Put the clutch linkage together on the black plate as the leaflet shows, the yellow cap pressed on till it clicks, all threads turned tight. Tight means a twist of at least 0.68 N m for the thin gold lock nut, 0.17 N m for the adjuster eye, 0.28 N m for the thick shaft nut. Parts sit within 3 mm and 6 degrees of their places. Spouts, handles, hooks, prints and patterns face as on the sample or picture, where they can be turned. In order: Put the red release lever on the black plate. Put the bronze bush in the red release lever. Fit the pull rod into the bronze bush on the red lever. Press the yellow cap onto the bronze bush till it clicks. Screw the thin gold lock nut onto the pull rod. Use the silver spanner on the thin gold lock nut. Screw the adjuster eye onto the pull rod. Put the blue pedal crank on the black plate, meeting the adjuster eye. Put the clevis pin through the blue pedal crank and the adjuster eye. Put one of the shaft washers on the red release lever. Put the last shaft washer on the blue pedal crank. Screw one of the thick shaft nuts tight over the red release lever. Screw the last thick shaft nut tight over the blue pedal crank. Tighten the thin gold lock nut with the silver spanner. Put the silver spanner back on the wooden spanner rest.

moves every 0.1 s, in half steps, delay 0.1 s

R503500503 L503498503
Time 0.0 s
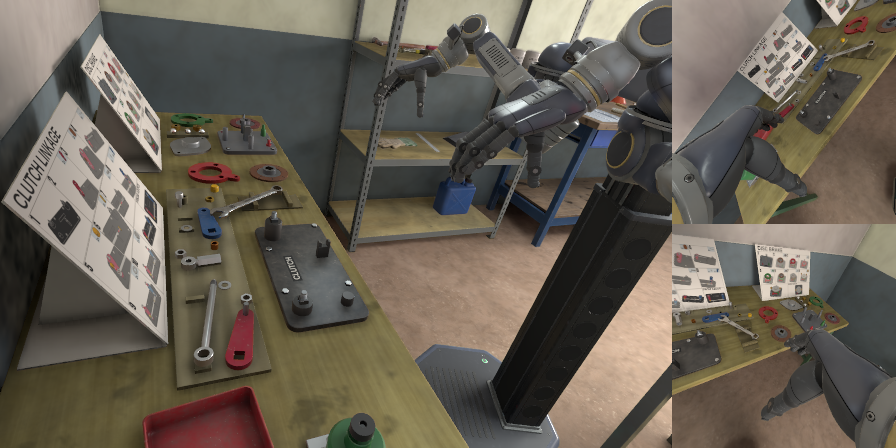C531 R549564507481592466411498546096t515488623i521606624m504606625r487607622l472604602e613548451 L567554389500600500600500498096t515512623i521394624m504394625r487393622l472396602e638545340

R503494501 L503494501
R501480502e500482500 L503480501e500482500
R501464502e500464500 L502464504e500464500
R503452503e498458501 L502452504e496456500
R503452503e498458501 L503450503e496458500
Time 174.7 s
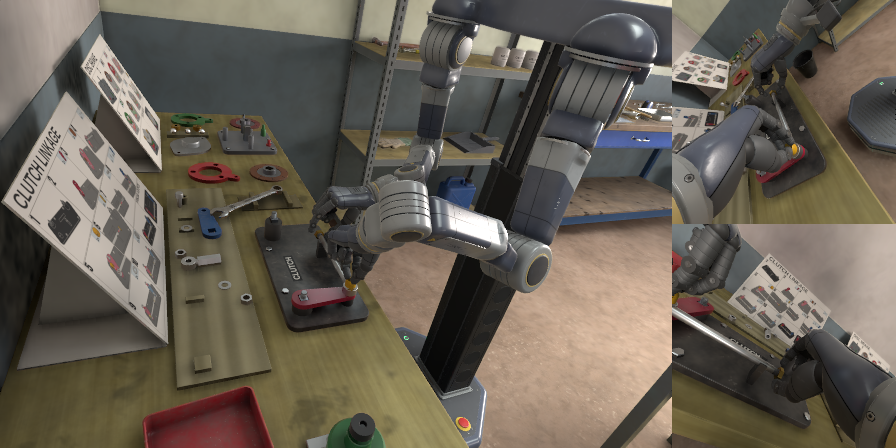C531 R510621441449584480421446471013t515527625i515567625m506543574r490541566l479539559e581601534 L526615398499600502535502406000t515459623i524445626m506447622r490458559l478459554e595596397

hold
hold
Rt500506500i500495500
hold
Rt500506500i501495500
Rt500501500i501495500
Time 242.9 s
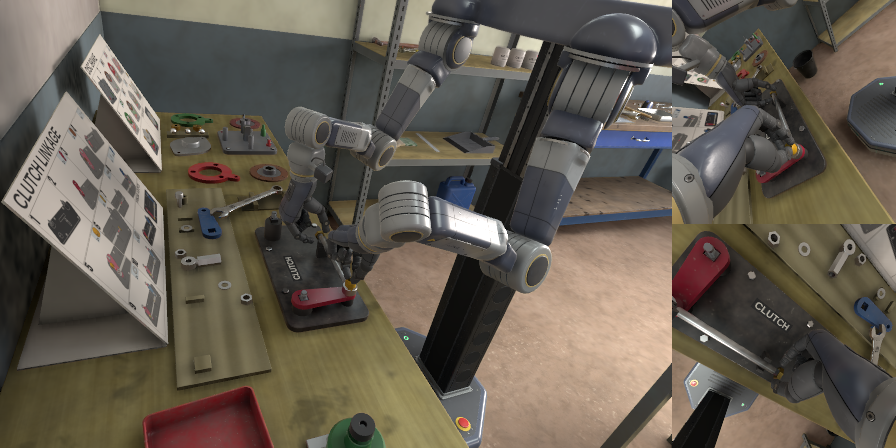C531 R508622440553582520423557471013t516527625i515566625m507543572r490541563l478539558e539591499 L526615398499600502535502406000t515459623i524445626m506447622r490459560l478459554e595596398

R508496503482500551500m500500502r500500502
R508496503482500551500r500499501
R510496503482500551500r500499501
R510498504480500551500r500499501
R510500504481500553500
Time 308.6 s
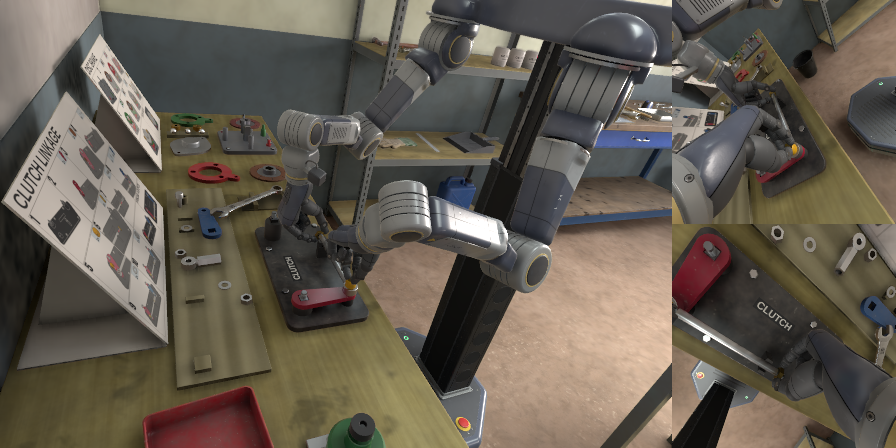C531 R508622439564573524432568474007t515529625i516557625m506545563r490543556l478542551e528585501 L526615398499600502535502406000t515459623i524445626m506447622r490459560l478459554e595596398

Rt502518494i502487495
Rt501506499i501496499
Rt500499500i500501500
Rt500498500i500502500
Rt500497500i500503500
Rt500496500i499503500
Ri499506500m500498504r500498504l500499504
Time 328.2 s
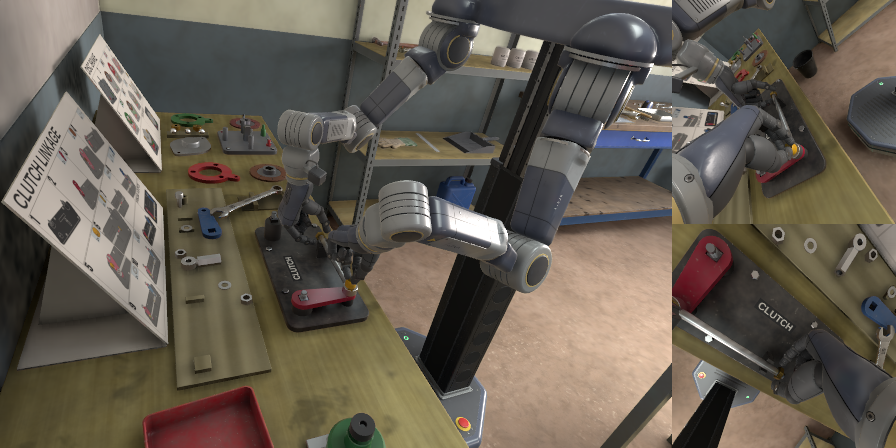C531 R508622438564573523432568474014t515526624i515566625m507544567r490541561l479539555e523582504 L526615398499600502535502406000t515459623i524445626m506447622r490459560l478459554e595596398

Rr500499505l500500504
Rm500500502r500500502l500500504
R500500500499500503500m500500502r500500502
R501500502496500512500m500500502
R503498503491500525500m500500502
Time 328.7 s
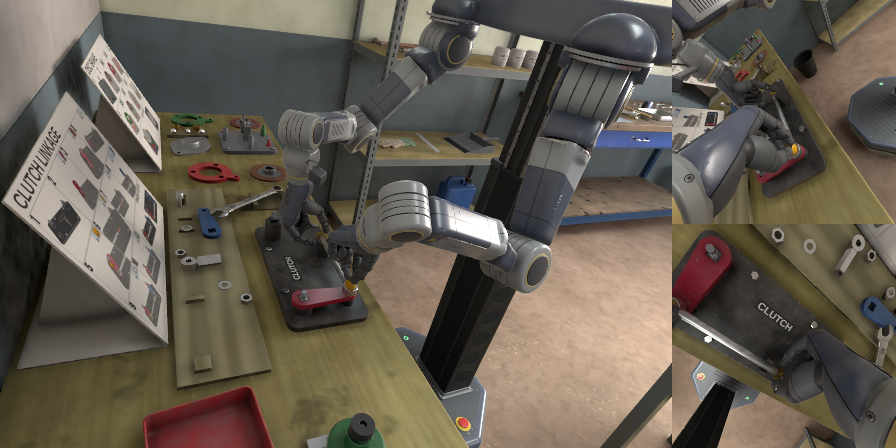C531 R508622438561576522429565473013t515527624i515566625m507543572r490540565l478539559e524583505 L526615398499600502535502406000t515459623i524445626m506447622r490459560l478459554e595596398

R508496503487500538500m500500502
R508496503483500548500
R510496503482500551500
R510496504480500551500
R510498504480500551500
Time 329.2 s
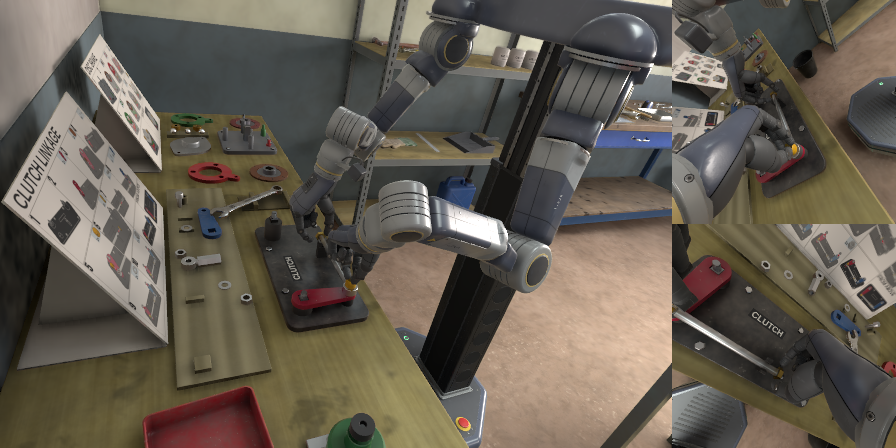C531 R509622439523597508409524466013t515526624i515566625m507543574r490540566l478539559e535593516 L526615398499600502535502406000t515459623i524445626m506447622r490459560l478459554e595596398

R510500503483500553500e568534545
R508500503483500553500e583532544
R509502505482500551500t500501500
R508502503485500543500
R506500500488500533500
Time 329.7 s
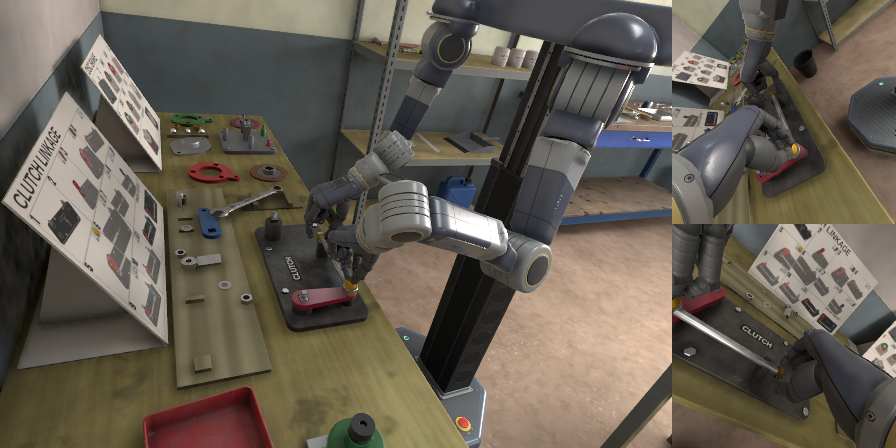C531 R510621439478597491409476466013t515527624i515566625m507543574r490540566l478539559e561601527 L526615398499600502535502406000t515459623i524445626m506447622r490459560l478459554e595596398

R502500499488502529500e653504487
R503502501490502528500
R504504505492500529500
R505504502494500526500
R503504501495500515500
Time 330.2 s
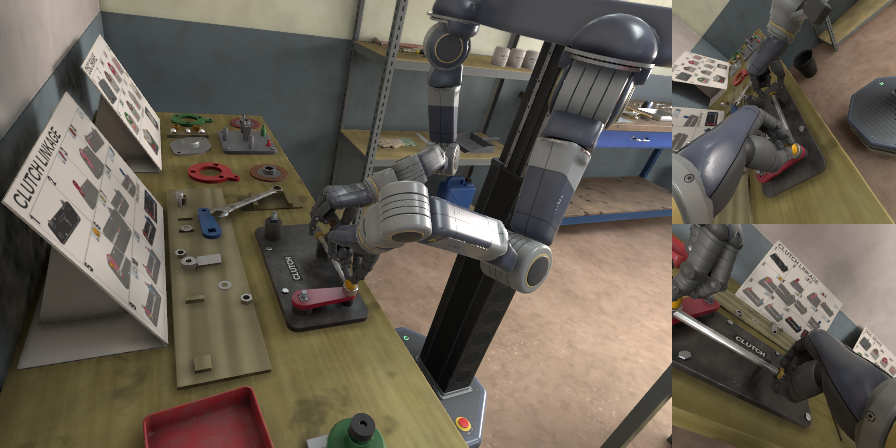C531 R510621439456588483418452469013t515527625i515566625m507543574r490540566l478539559e590600525 L526615398498600502535502406000t515459623i524445626m506447622r490459560l478459554e595596397

hold
hold
R500500500499500503500t500502500i500499500
Rt500506500i500496500
hold
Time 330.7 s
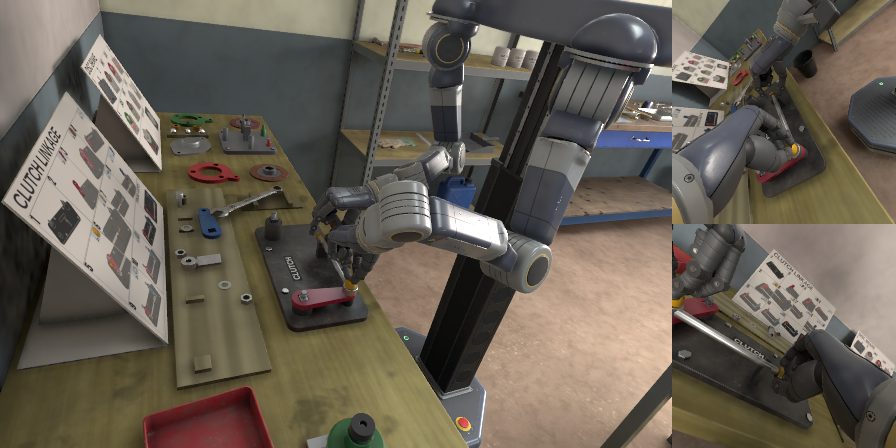C531 R510621439451585481420447470011t515528625i515565625m507543574r490540566l478539559e595599525 L526615398499600502535502406000t515459623i524445626m506447622r490459560l478459554e595596397

Rt500501500i500496500
Ri500495500
hold
Ri500495500
R498500501501500497500t501507499i501496499
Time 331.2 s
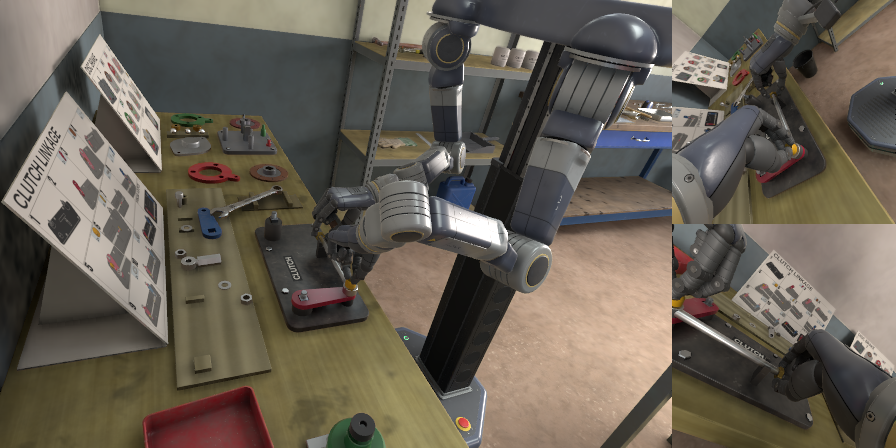C531 R510621439451585481420447470008t515528625i515560626m507543574r490540566l478539559e595599525 L526615398499600502535502406000t515459623i524445626m506447622r490459560l478459554e595596397

R496500500505500485500t501515496i502490496m500500498r500500498l501500498
R492498497508500473500t502522493i503483493m500500497r500500497
R492496497510500472500t502522492i503481492l501500497
R495498498510498477500i503483493m500500497r500500497e359514521
R496500500508498477500m500500497r500500497l501500498e342500526
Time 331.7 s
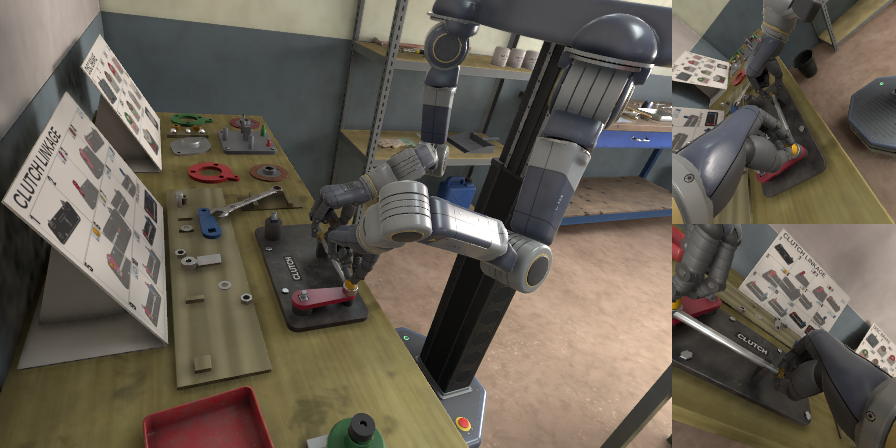C531 R510621439468594487412466467006t515530625i516558625m507543571r490540563l479539557e574602526 L526615398498600502535502406000t515459623i524445626m506447622r490459560l478459554e595596397

R496502500511500474500m500500497l500500498
R495500498513500469500m500500497r500500497l500500498
R494498496513500464500
R494500496513500462500m500500497r500501497l500501498
R495500498513500462500
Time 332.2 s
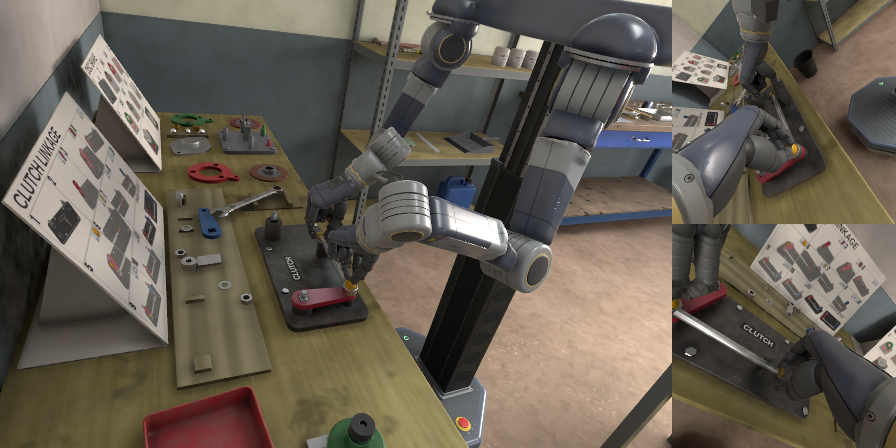C531 R509622439493600497407492465006t515530625i516558624m507543567r490540559l479539554e548599525 L526615398499600502535502406000t515459623i524445626m506447622r490459560l478459554e595596398

R495500498513500462500i502484494m500500497r500501498l500501498
R494500496515498462500
R494500496513498462500
R495502498513500464500m500501498r500501499l500501499
R495502498513500464500
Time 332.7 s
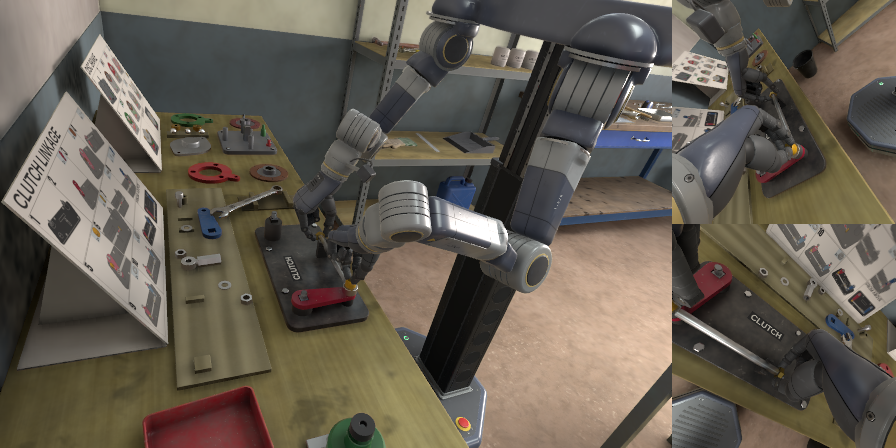C531 R509622439530595511411532466006t515530625i516558625m507544564r490541557l478541552e532591515 L526615398499600502535502406000t515459623i524445626m506447622r490459560l478459554e595596398

R495502498513500462500
R495502498513500462500r499501499
R495504498513500464500
R495504498513500464500e468468470
R497502499510500472500
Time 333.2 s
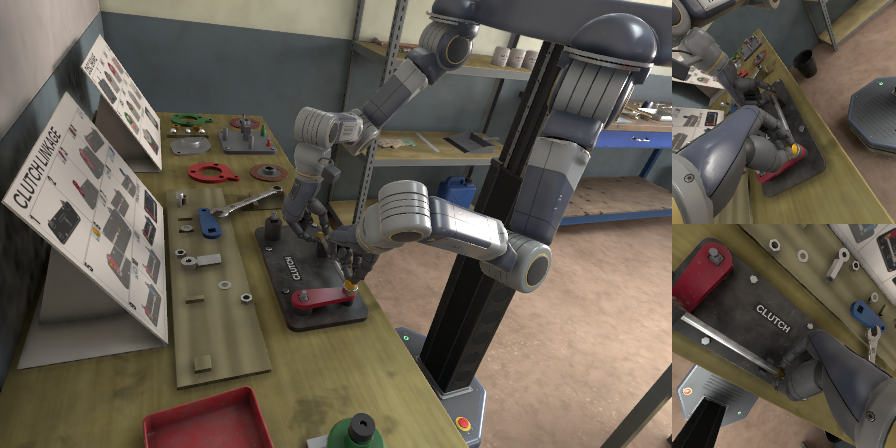C531 R509622439560577522428564473007t515530625i516558625m507545563r490542556l478542551e524583506 L526615398499600502535502406000t515459623i524445626m506447622r490459560l478459554e595596398

R497500499
hold
hold
hold
Rt502521493i503485494r500501500
Rt501510498i501493498
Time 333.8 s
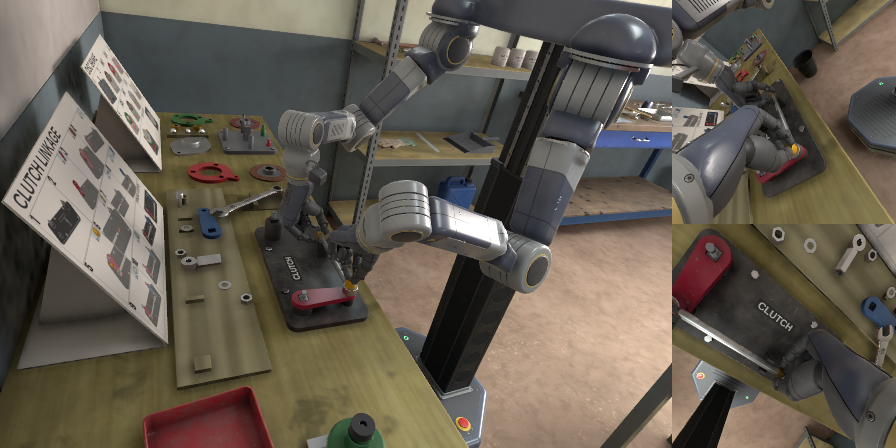C531 R508622438564573524431568474007t515530625i516559625m507545563r490543556l478542551e522582505 L526615398499600502535502406000t515459623i524445626m506447622r490459560l478459554e595596397

Rt500499500i500501500r500499500
Rt500498500i500502500r500499500
Rt500498500i500503500
Rt500497500i500503500
hold
Ri499503500m500500502r500500501l500499501
Rt500500499i499503500m500499506r500498503l500500503
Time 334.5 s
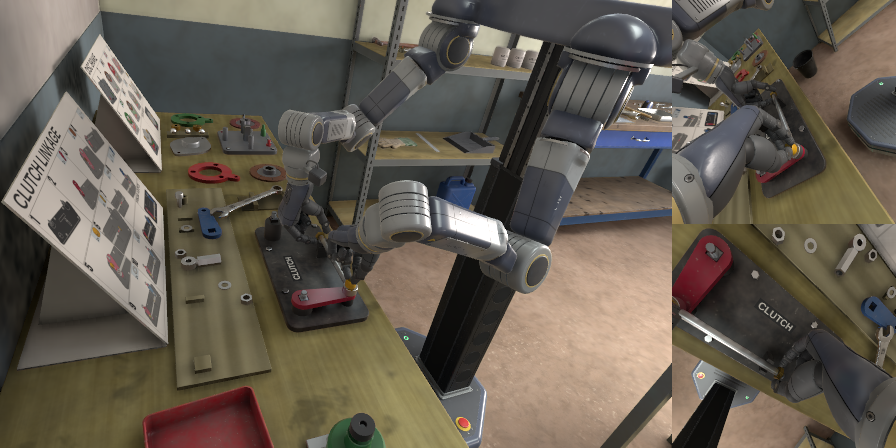C531 R508622438564573524432568474013t515526625i516563625m507545563r490542556l478542551e522582504 L526615398499600502535502406000t515459623i524445626m506447622r490459560l478459554e595596397

Rr500499506l500499503
Rl501497504
Rt500501500i500501500m499500502r500500503l501498505
Rm499500502r500500502l500500503
R501500502497500508500r500500502l500501503
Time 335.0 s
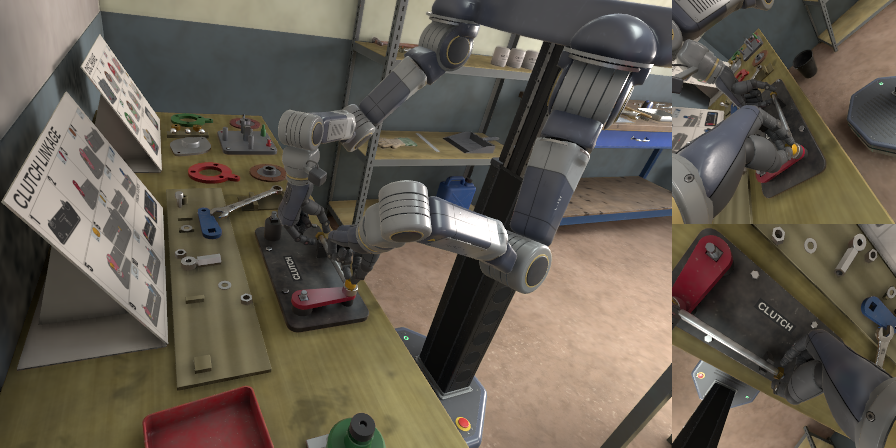C531 R508622438564573524432568474014t515526624i515566625m507543569r490540562l478539557e522582504 L526615398499600502535502406000t515459623i524445626m506447622r490459560l478459554e595596397

R503498501493500520500m500500502r500500502l501500502
R505496502488500533500m500500502r500500502l501500501
R508496503483500544500m500500502r500500502l501500501
R509496505482500551500m500500502
R510496503482500551500m500500502
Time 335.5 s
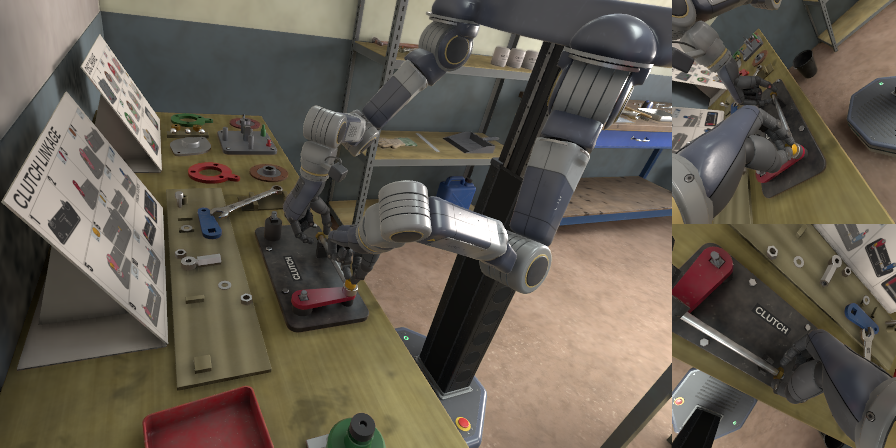C531 R509622439540590515416543468013t515527624i515567625m506543571r490540565l479539559e530589513 L526615398499600502535502406000t515459623i524445626m506447622r490459560l478459554e595596397

R510498503482500551500m500500502
R510500504481500553500e564534545
R509500505481500553500m500501501
R509500505480502551500m500501501
R508502503483502544500
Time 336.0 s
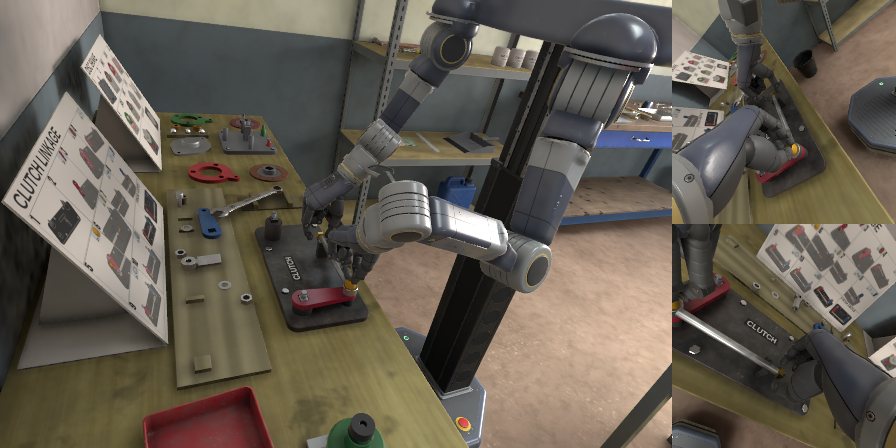C531 R509622439493600496407492465013t515527624i515567625m506543574r490540566l479540560e550599526 L526615398499600502535502406000t515459623i524445626m506447622r490459560l478459554e595596398

R505502502490500532500
R502500499492500523500
R501498497491500521500e628506484
R502500499494500522500
R506506504495500524500
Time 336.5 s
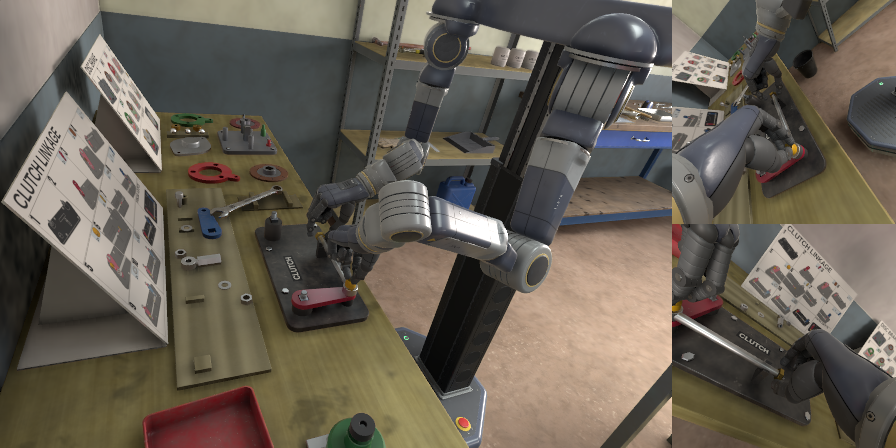C531 R510621439467593486413464468015t515526624i515567625m506544574r490540566l479540560e581602526 L526615398499600502535502406000t515459623i524445626m506447622r490459560l478459554e595596397

R502504506491502525500
R503504503493500520500
R503504501496500512500
hold
R498500501500500500500
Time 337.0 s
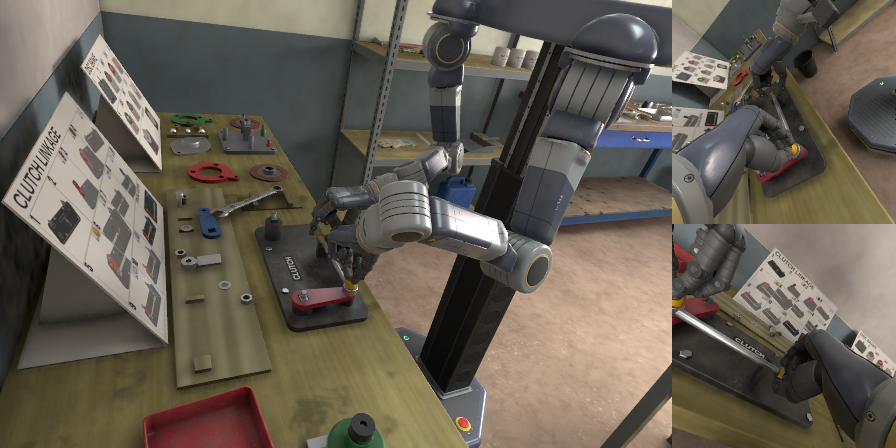C531 R510622439452585481420448470014t515527624i515567625m506544574r490540566l479540560e594599526 L526615398499600502535502406000t515459623i524445626m506447622r490459560l478459554e595596397

hold
hold
Rt500505500i500496500
R500500500499500503500
Rt500505500
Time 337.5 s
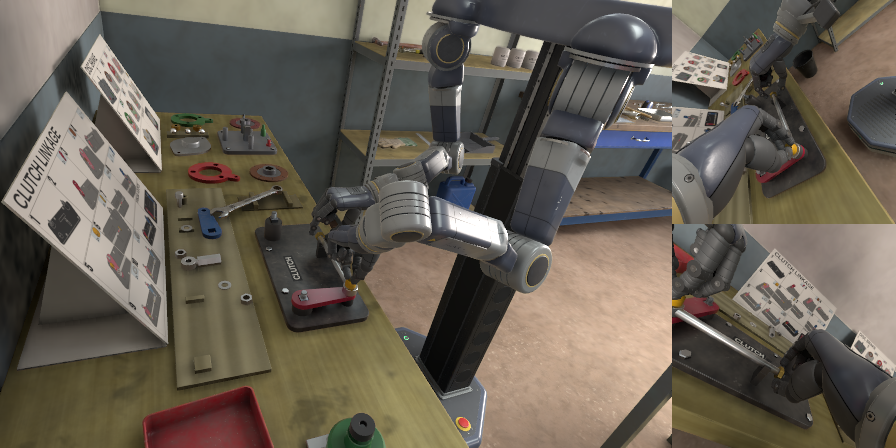C531 R510621439451585481420448470010t515529625i515565625m506544574r490540566l479540560e594599526 L526615398499600502535502406000t515459623i524445626m506447622r490459560l478459554e595596397

Rt500499500i500496500
Ri500496501
Ri500496500
Ri501495500
R498500501501500497500t500502499i500497499
